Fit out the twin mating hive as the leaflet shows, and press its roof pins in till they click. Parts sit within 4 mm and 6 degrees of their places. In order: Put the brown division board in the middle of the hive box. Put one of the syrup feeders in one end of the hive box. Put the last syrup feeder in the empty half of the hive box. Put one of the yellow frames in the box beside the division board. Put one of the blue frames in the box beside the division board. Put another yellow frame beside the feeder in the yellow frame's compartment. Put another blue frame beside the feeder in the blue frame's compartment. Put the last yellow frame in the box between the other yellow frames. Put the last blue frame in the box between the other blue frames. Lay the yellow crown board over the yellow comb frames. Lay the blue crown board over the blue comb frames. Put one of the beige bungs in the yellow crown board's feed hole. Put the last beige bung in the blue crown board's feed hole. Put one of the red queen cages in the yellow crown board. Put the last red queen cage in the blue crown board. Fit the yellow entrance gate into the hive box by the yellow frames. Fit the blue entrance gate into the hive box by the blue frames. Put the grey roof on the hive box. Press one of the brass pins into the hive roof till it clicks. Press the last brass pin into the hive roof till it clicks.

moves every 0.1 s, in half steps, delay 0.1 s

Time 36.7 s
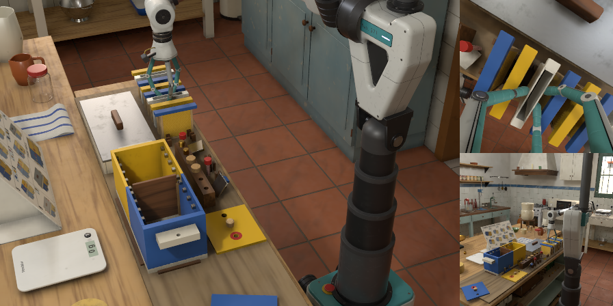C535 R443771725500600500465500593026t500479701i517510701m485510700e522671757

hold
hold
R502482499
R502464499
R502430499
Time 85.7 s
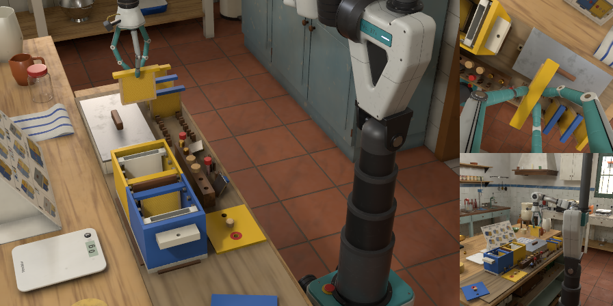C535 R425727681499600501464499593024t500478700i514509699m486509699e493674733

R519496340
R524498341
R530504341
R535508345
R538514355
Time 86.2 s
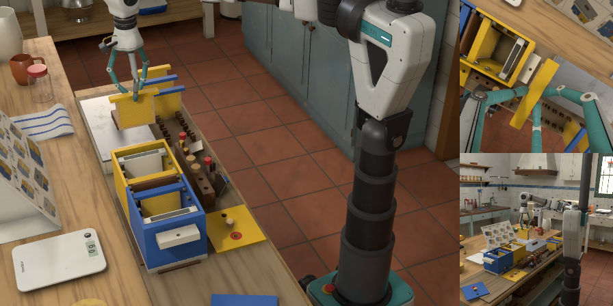C535 R429728646499600501464499593024t500478700i514509699m486509699e481675713

R539516373
R532514403
R523510435
R513504468
R507500487
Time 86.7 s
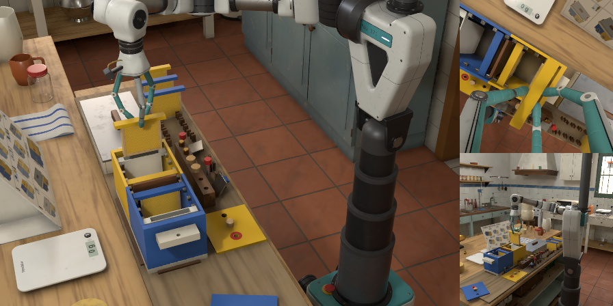C535 R435731624499600501464499593024t500478700i514509699m486509699e476677700

hold
hold
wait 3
R504498502
hold
R504498502
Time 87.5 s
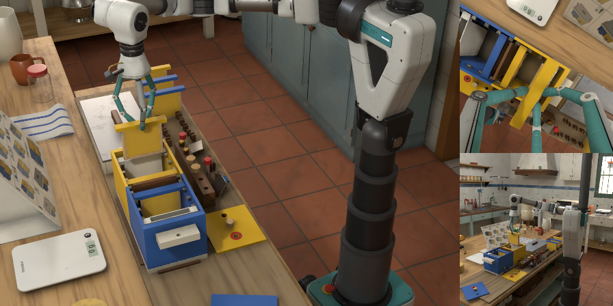C535 R436732623499600500464499593024t500478700i514509699m486509699e476678700

hold
hold
hold
R504510499499502498500
R502526499498502497500
R502552499
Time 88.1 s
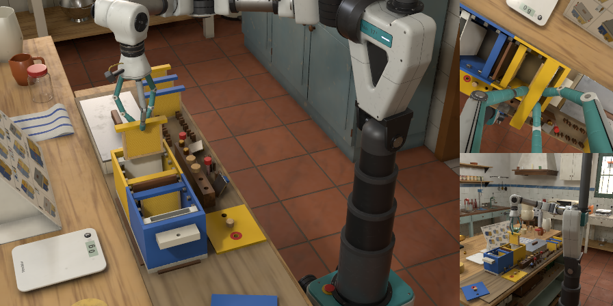C535 R436733623500600500465500594024t500478700i514509699m486509699e477679701

R502572499
R504590499
R504598499501500502500
R504592499
R503578498
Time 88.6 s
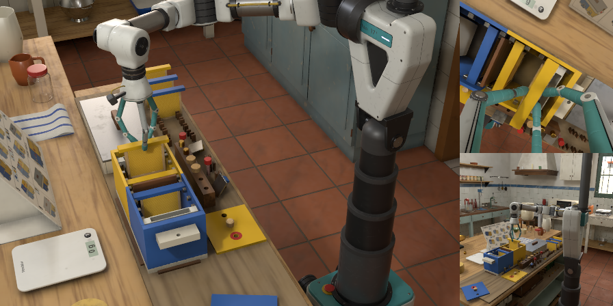C535 R436752623501600500465500594024t500478700i514509699m486509699e478686701

R503560498
R504546499
R504532499
R504524499
R503514500
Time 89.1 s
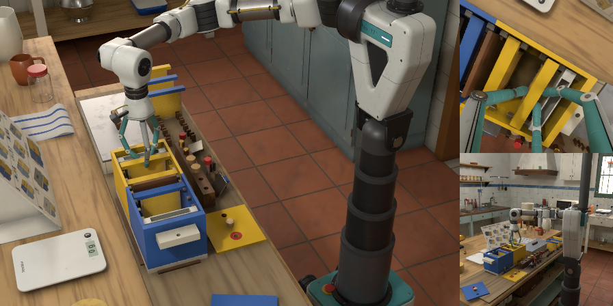C535 R436763623500600500465500594024t500478700i514509699m486509699e478690701

R503506500
hold
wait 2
Rt500496500i503502500m497502500
Rt500497499i504503500m496503500
hold
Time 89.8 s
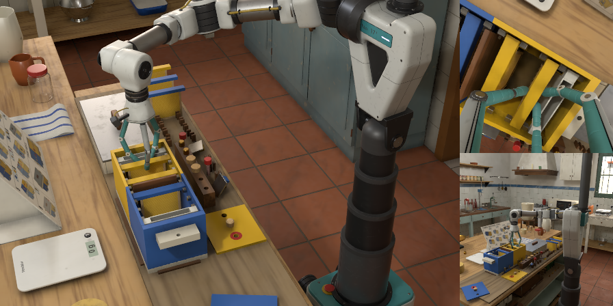C535 R436764623500600500465500594026t500476700i514509698m485509698e479690702

Rt500496500i504502501m496502501
Rt500494500i504502501m496502501
Rm497502501
hold
hold
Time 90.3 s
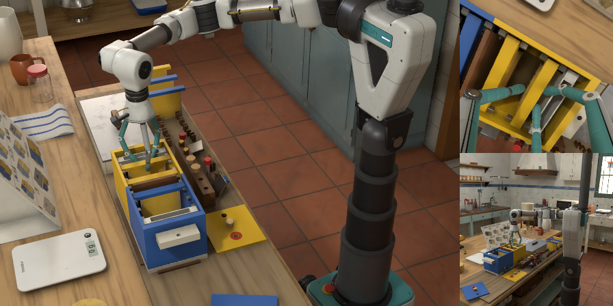C535 R436764623500600500465500594035t500470700i518510698m482510699e479690702

hold
R503484500t500505500i502501501m496502501
R503470500i505503501m495503501
R502448499i505504501m495503501
R502436503
R503436518i501501500m499500500
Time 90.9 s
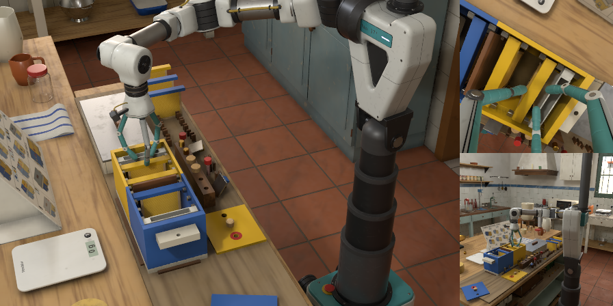C535 R436757623500600500465500594039t500474700i523513700m477513700e478688702

R506448544m501500500
R506470581i499499500
R507492615
R508510642
R508516652
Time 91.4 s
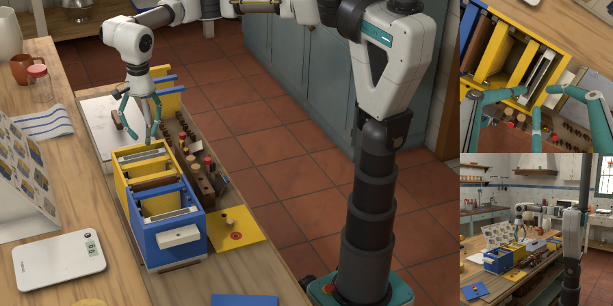C535 R436752641500600500465500594038t500474700i522513700m478513700e484685717

R509518654
R509518654
R509518654
R508518655
R508518655
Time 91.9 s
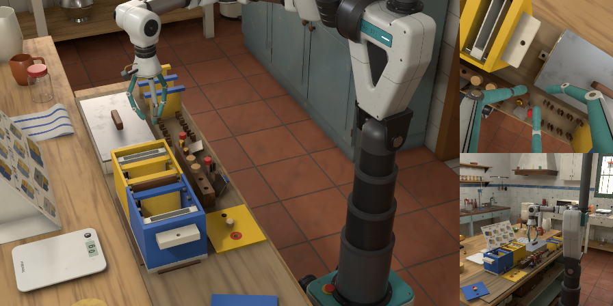C535 R437756675500600499465501594038t500474700i522513700m478513700e499680739

R509520654
R509520654501498502500
R509520654
R508518655
R508518652
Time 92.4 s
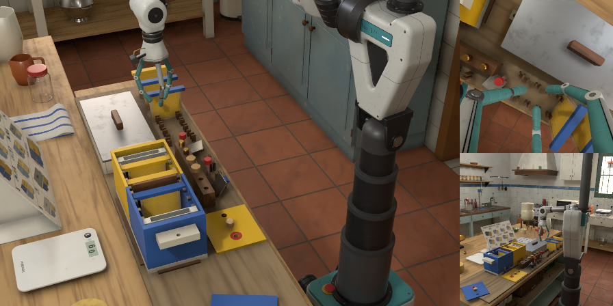C535 R439761708500600500464500593038t500474700i522513700m478513700e515673753

R508516642
R507516628
R506512596
R505506566
R504502532
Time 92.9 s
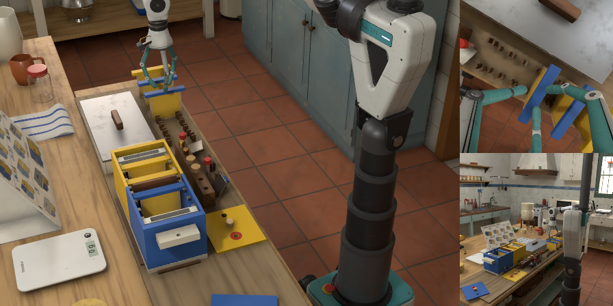C535 R439765733500600500464500593038t500474700i522513700m478513700e523668758

hold
hold
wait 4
R502496496
hold
hold
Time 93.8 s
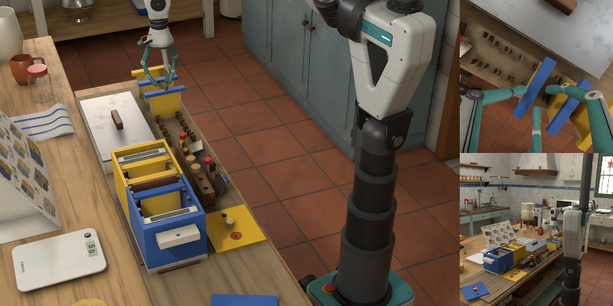C535 R439765735500600500464500593038t500474700i522513700m478513700e524668758

hold
R503510498
R503522498
R503532498
R503530500
R504520499
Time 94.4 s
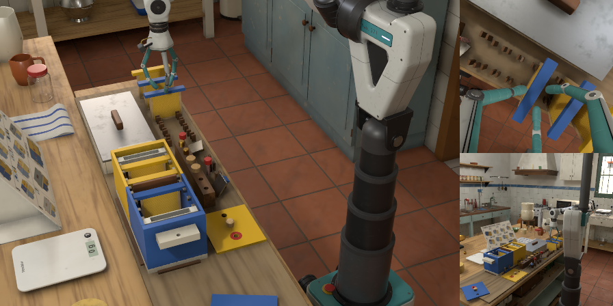C535 R439769735500600500464500593038t500474700i522513700m478513700e522669757

R504508499500500500500
hold
hold
Rt500504500i496497500m504497500
hold
Rt500505500i496498500m505497500
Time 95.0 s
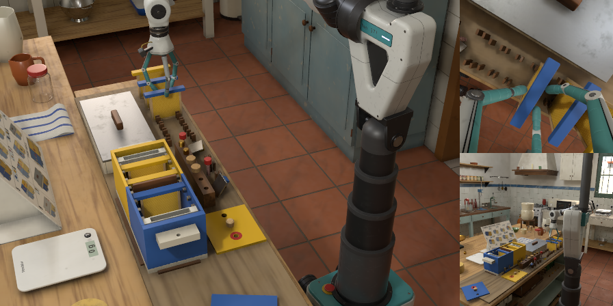C535 R440771735500600500464500593033t500477700i520511700m480512700e522669757

Rt500505500i496498500m504498500
Ri495497500m504497500
Rt500506500m505495499
Rt500507499i495495499m505494498
Rt500508498i496494498m504494498
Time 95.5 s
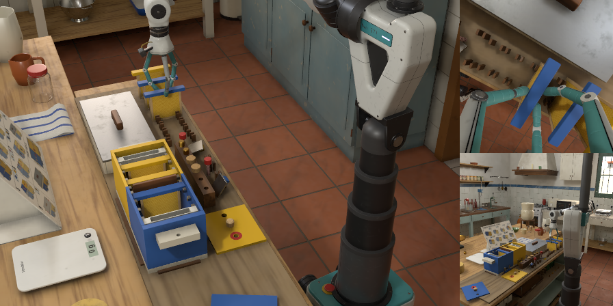C535 R440771735500600500464500593025t500479701i515510700m485510700e522669757

Ri498493498m503493498
Ri500493498m502493498
hold
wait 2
R502482499
R502464499
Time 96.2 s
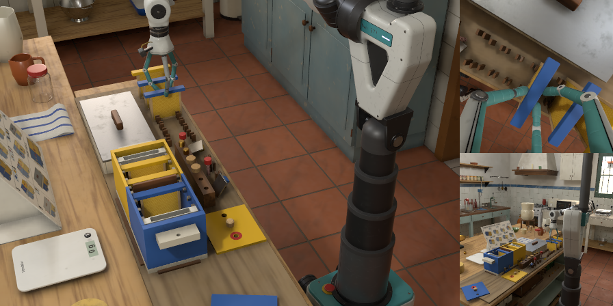C535 R440771735500600500464500593025t500478701i515509699m485509699e522669757

R502436499e509498506
R503418498e510498507
R501414484
R497420462
R489430420
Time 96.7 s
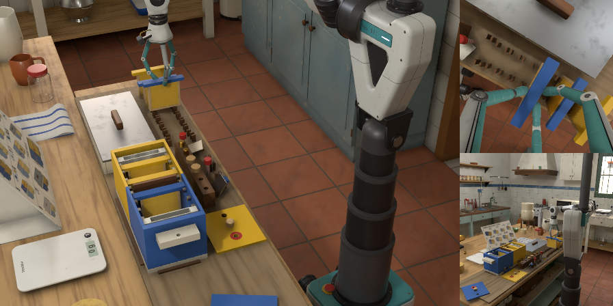C535 R439758734499600500464500593025t500478701i515508699m485509699e524668758

R483436382499500498500
R481440353
R483444342
R486444337
R491444336
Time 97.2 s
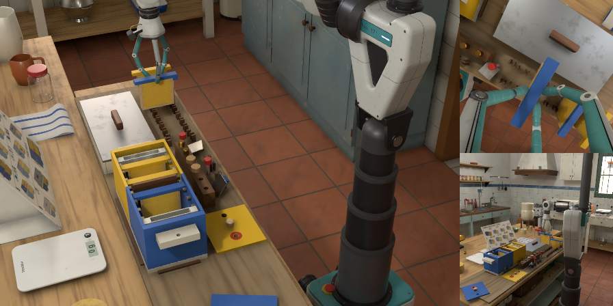C535 R435745707500600499464501593025t500478701i515508699m485509699e511673750

R495446335e419524431
R499446337499500498500e417516420
R504448336
R508452336
R511458333
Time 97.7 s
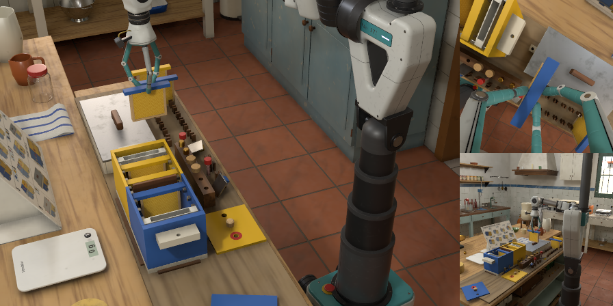C535 R434734672501600499464501593025t500478701i515508699m485509699e493677733

R516464332498500501500
R521470333
R526476332497500500500
R530482334
R534488333e456494383
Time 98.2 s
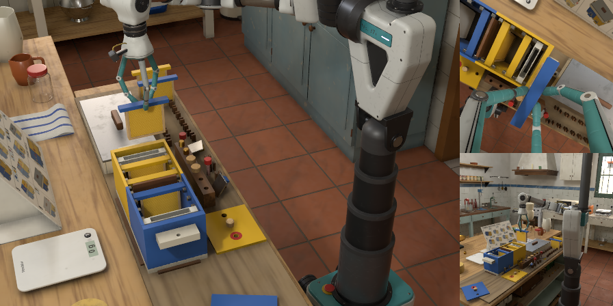C535 R437728636501600498464502593025t500478701i515508699m485509699e479679708

R540494334e462480381
R545498335e470482382
R549506337e478494379
R552510340497500500500e484500374
R553516349e492508378
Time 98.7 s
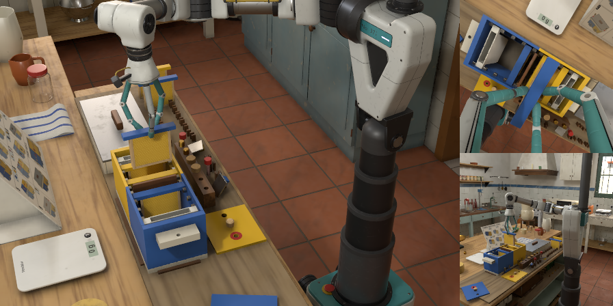C535 R445728601502600498464502593025t500478701i515508699m485509699e473676681

R550516364
R540512394
R529508430
R518502464
R509500486
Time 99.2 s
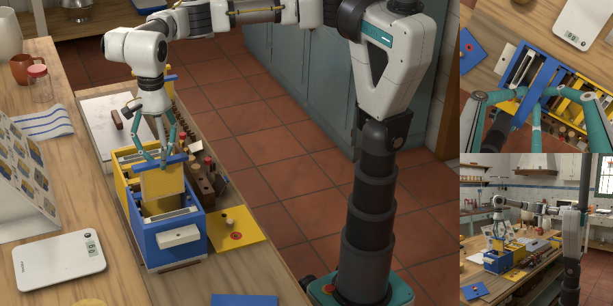C535 R454731576502600497464503593025t500478701i515508699m485509699e473677663

R503498498498500501500
hold
hold
hold
hold
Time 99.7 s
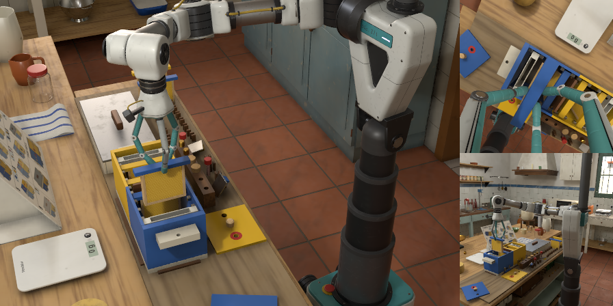C535 R454732576502600497464504593025t500478701i515508699m485509699e473677663

hold
R504498502
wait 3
R503498498
hold
R503504498
R504516499496502498500
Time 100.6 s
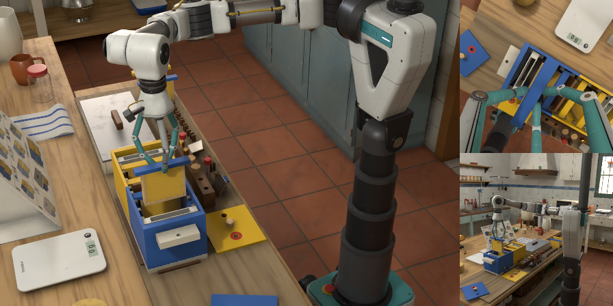C535 R454732576502600497464504593025t500478701i515508699m485509699e473678663

R504538499495504496500
R503562500493504498500
R503582500493502498500
R503596500
R503596500
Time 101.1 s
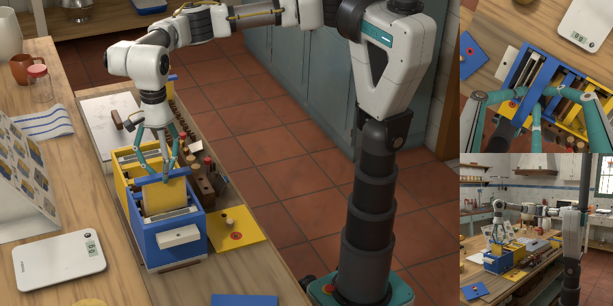C535 R454743576503600493466508594025t500478701i515508699m485509699e473685666

R503586500
R503570500
R504552499
R504538499
R503530498
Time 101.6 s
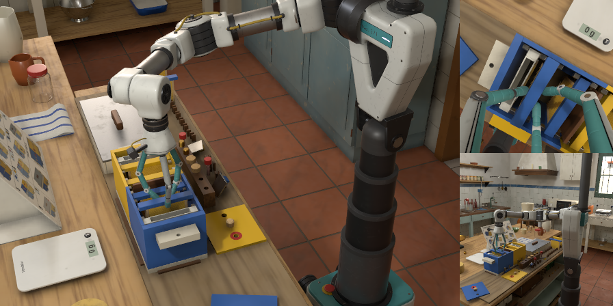C535 R454760576504600492466509594025t500478701i515508699m485509699e475692667

R502520499
hold
R503502500
hold
hold
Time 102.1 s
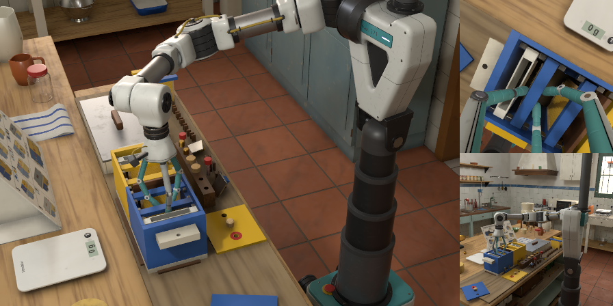C535 R454764576504600492466509594025t500478701i515508699m486509699e475694667

hold
Rt500496500i503502499m497502499
hold
Rt500496500
R503496498i505502500m495502500
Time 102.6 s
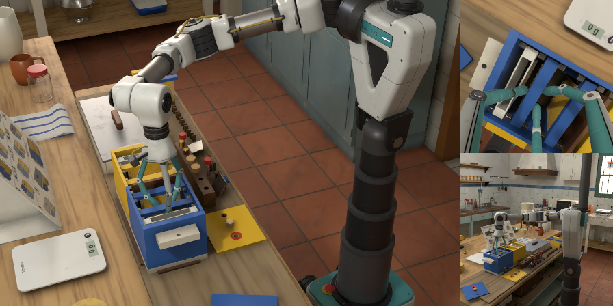C535 R454764576504600492466509594030t500476700i518510698m483511698e475694667

Rt500496501i506503501m494503501
Ri506503501m494503501
hold
Rt500496501
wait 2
R505482496t500498498i497499500m502499500
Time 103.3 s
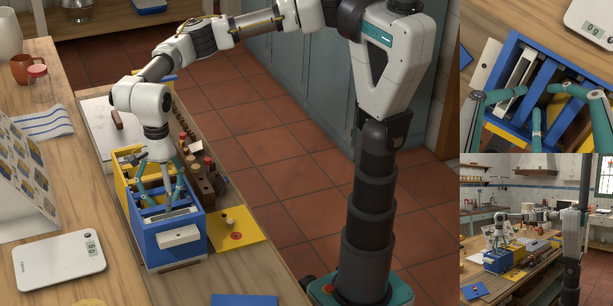C535 R454764576504600492466509594041t500476701i525514699m476514699e475694667

R503464498
R504444499
R502436509
R498442537
R493454570
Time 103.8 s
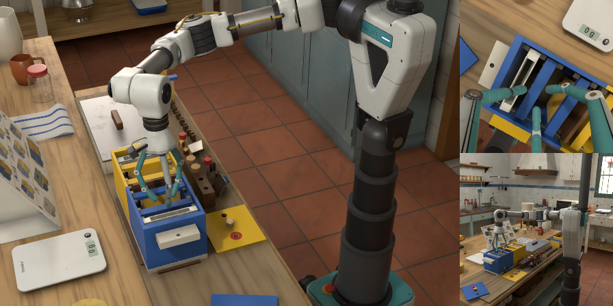C535 R454755576503600492466509594038t500474699i522513699m478513699e474689669

R485474612
R481492643
R480504661503500500500
R480508669
R479506667
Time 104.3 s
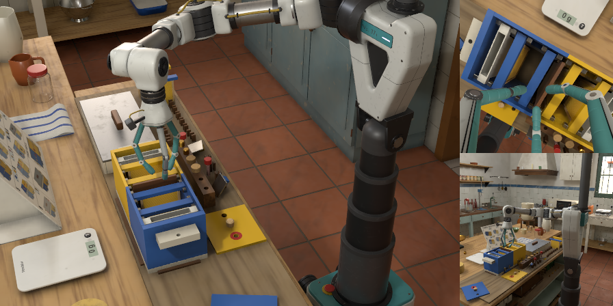C535 R450752603503600492466508594038t500474699i522513699m478513699e476688696

R479508667503500500500
R479506664503500500500
R480508666
R479508664503500500500
R480508666506500501500
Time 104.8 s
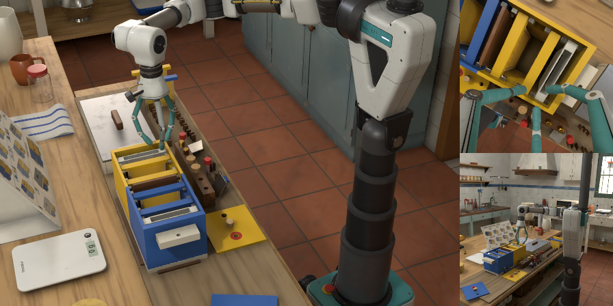C535 R445754639502600493466507594038t500474699i522513699m478513699e488685724

R479508664
R478508665
R478508665
R479508667503498500500
R479510667
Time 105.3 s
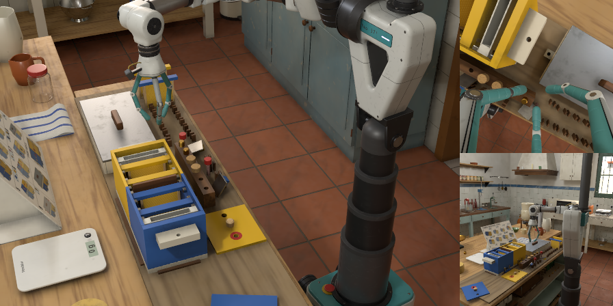C535 R440756675502600495466505594038t500474699i522513699m478513699e503679743

R479510667
R479510667502500503500
R478510665
R480512666504500502500
R479512664
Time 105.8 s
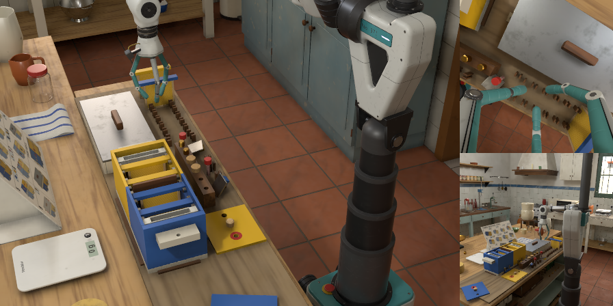C535 R434759711501600496465504594038t500474699i522513699m478513699e514673753

R478512665504500502500
R478512665
R479512667
R479514664504500502500
R482514655
